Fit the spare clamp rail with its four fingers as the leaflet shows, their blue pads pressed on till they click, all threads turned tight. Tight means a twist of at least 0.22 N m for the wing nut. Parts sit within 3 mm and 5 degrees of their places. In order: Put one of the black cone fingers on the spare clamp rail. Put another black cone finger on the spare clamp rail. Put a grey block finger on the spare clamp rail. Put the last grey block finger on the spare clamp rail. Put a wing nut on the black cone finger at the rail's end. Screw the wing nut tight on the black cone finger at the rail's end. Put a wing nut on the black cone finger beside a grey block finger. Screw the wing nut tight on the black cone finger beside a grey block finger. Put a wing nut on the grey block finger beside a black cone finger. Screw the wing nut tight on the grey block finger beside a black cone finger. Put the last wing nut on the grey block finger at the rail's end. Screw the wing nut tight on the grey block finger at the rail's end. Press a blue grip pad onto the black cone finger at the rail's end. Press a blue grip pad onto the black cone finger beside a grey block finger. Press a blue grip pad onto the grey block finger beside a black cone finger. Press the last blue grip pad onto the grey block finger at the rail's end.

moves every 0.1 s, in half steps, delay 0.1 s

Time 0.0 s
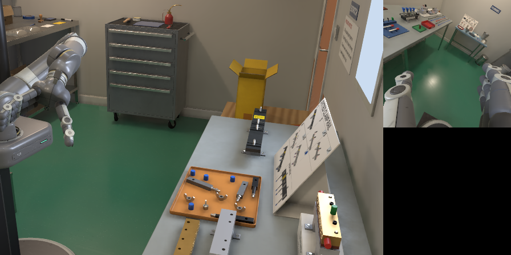C523 R404617513494549413407466487152t500408676i530590678m500590678r470590678e387594670

hold
B500500504
R500502500 B500500514
B500500527
R501500501 B500500540
B500500551
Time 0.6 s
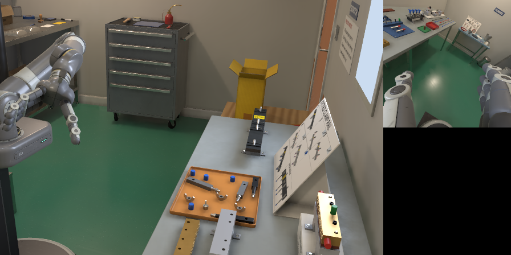C523 R410617520501549413408466480152t500408676i530590678m500590678r470590678e382594674

B500500560
B500500567
B500500572
B500500573
B500500572
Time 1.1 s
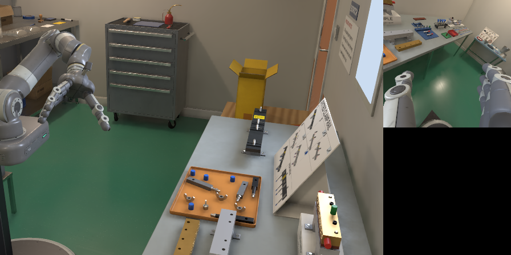C523 R428617544523548416417466457152t500408676i530590678m500590678r470590678e360595686

R500502500 B500500569
B500500563
B500500555
B500500545
B500500533
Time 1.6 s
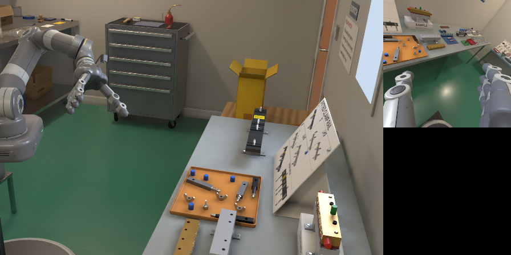C523 R438617568542548423429466439152t500408676i530590678m500590678r470590678e340595691

B500500520
R500500497
B506500501
R500502497 B515500501
B525500503
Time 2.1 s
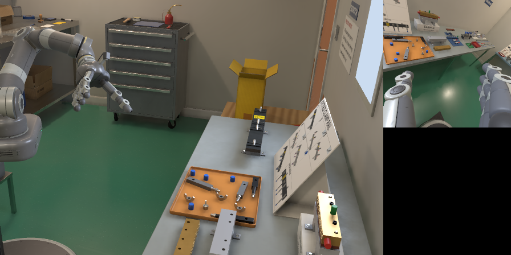C523 R441617573545549425431466436152t500408676i530590678m500590678r470590678e339594692

B535500505
B543500507
B550500508
B556501509
B561501510
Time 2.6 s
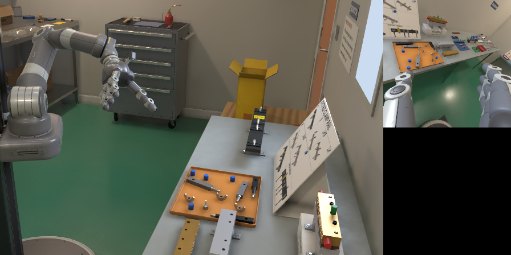C523 R467617581547549426433466434152t500408676i530590678m500590678r470590678e361594698

B564501509
B566501509
B567501509
B566500509
B562500509
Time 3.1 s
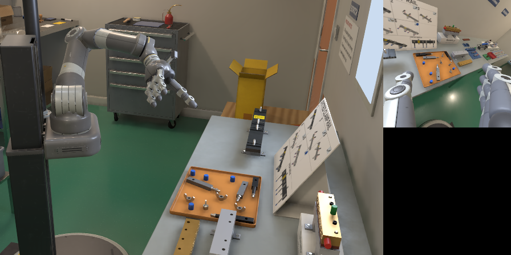C523 R503617595550549428435465432152t500408676i530590678m500590678r470590678e393594707

B558501510
B553501509
B546500506
B538500504
B529500505
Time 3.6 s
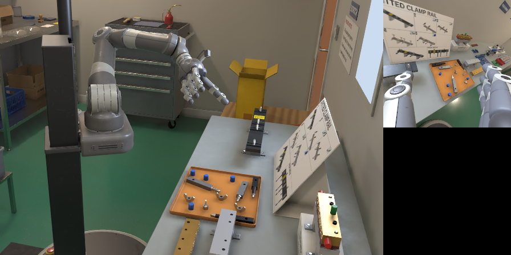C523 R530618606552549429437465430152t500408676i530590678m500590678r470590678e417595716

B520500504
B510500502
hold
hold
Ri500501500r500501500
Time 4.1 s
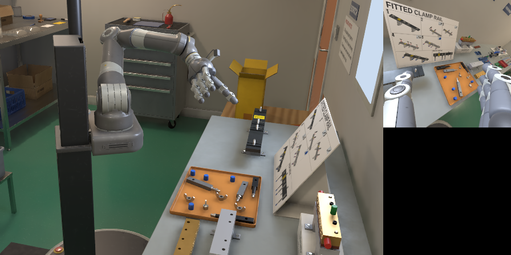C523 R535617609552549430438466430152t500408676i530590678m500590678r470590678e421595717

Ri500507497r500507497
Ri500517491r500517491
Ri500522487r500522487
Ri500517490r500517490
Ri500516489r500516489
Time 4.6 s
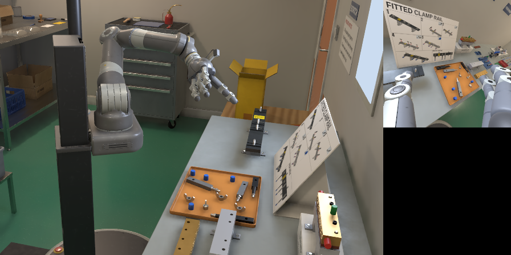C523 R535617609552549430438466430152t500407676i530611667m500590678r470611667e421594717

Ri500511492r500511492
Ri500510492r500510492
hold
R499502496t500505500m500495500
R503514480t500512500m500488500
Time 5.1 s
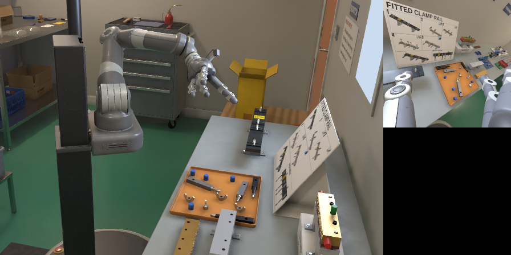C523 R535618609552549430438466430152t500409676i530624657m500589678r470624657e421594717

R508526462503502500500t500511500m500489500
R513534447513504502500t500510499m500490499
R516538441523508501500t500508499m500490499
R515536442530512500500t500507500m500489500
R513532449533514500500t500507500m500488500
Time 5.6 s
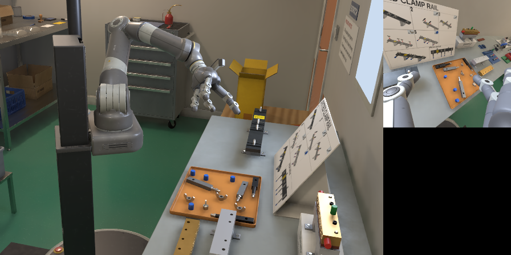C523 R540627595547559435433476429122t500424676i530625657m500570678r470625657e436577709

R511530454533514500500t500507500m500488500
R511528454531516498500t500507500m500488500
R513526455530520497500t500508499m500488500e563448438
R513526458530522497500t500508499m500488500e563456438
R511526459528522498500t500509500m500488500
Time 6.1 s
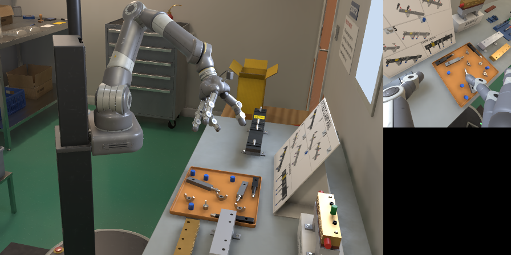C523 R543636583538577448421497438093t500435676i530625657m500551678r470625657e454561692

R508526459528522498500t500509500m500488500
R510526461528522498500t500510500m500488500
R510524461527524499500t500510500m500488500
R510524461525526501500t500510500m500488500
R511524462524526499500t500512500m500488500
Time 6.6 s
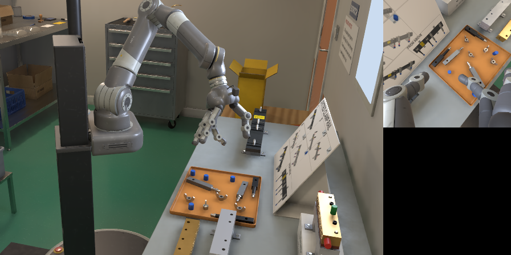C523 R547643573527589462409511460062t500448676i530625657m500533678r470625657e472556676

R510524461523526501500t500512500m500490500
R508524462523526501500t500512500m500495500
R510524464521526502500t500512500m500497500
R510524464523528504500t500512500
R511524462523530504500t500512500
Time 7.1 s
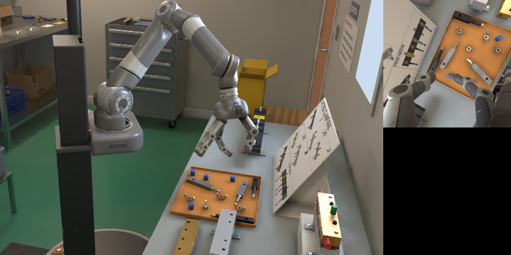C523 R550650563517596477402514488036t500465676i530625657m500524678r470625657e490559662

R510524461521530505500t500503499i500499501m500494498r500499501
R508526462520528506500t500509497i500495505m500483494r500495505
R510526461520528506500t500502500i500500501m500498500r500500501
R511526462518528508500t500510498i500497503m500491497r500497503
R510528461517528509500t500501501i500502498m500510503r500502498
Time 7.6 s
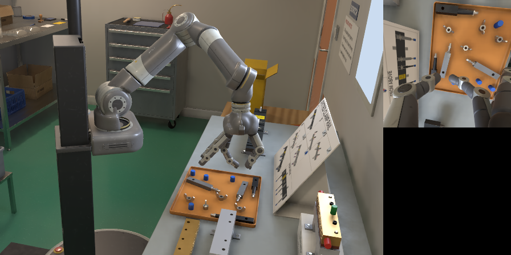C523 R553658553505600492402507519018t500474675i530623659m500515676r470623659e507568645

R511530462514524506500
R510530464510518505500m500509503
R504528477506508503500t500499501i500504496r500504496
R500522492
R499512499
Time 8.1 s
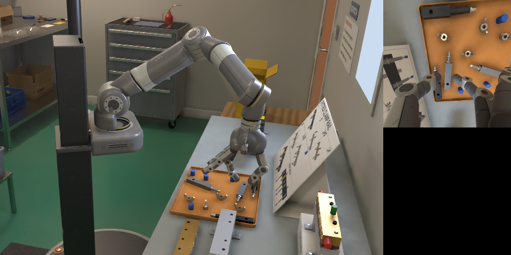C523 R555665546500600500405499532025t500474676i530622659m500523678r470622659e515577633

hold
hold
hold
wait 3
R496510504
R493522510
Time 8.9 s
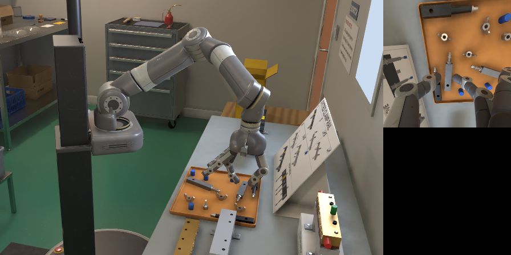C523 R555667546500600500405500532025t500474676i530622659m500523678r470622659e515577634

R494528511
R497530508
R498528504
R497522503
R497516500
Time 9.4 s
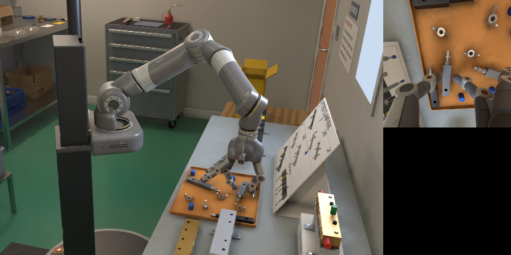C523 R554674548500600500405500532025t500474676i530622659m500523678r470622659e517580635

R497510500
R499506499500502500500
hold
hold
R497504500
R497506500
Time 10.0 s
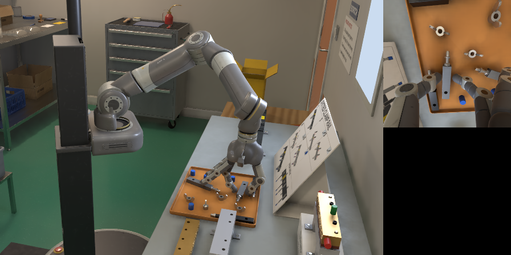C523 R554676548500600500406500533025t500475676i530622659m500523678r470622659e517580635

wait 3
R497504500t500504500i500503497m500496500r500503497
Rt500505500m500495500
hold
Rt500506500i500503497m500495500r500503497
Rm500495500
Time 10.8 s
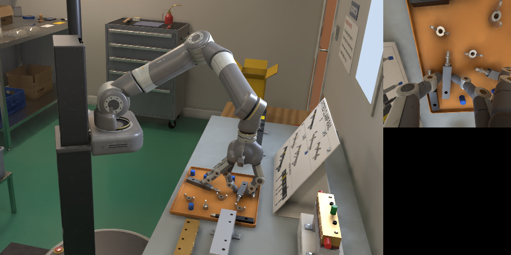C523 R555676548501600500406501533020t500476676i530621660m500519678r470621660e517580636

Rt500506500m500499500
Rt500507498i500503497m500492497r500503497
Rt500516493i500500499m500478490r500500499
Rt500525488i500497503m500466481r500497503
Rt500526487i500494504m500464480r500494504
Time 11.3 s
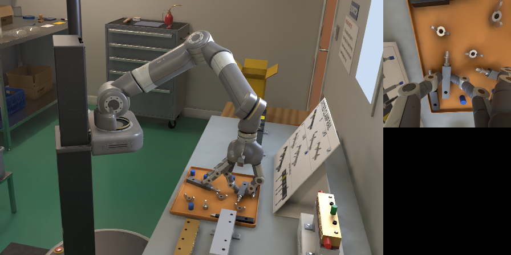C523 R555676548501600500406501533014t500478676i530618663m500516678r470618663e517580636

Rt500526488i500494504m500463480r500494504
Ri500493505r500493505
Rt500525489i500492505r500492505
Ri500492505r500492505
Ri500493504r500493504
